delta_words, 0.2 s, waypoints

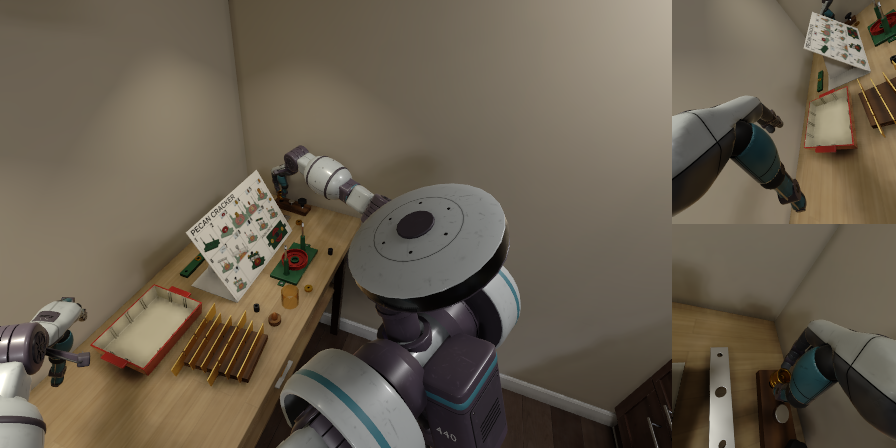R -199 937 1380, 0 100 0, -58 0 82, 14, tips 22 35 153, 23 82 155, 9 55 80. L -542 730 448, -28 95 9, 18 15 -97, 119, tips 21 14 152, 30 -130 154, 6 -130 154. Base. Camera 1011, 4 63 78, 100 -6 0

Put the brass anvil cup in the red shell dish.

R right 17 up 71 near 66 tipaway 0 close 14t501511498i501489497m500501499 L right 1 near 1 tipaway 0t500500500i500500500m500500500 B500500500
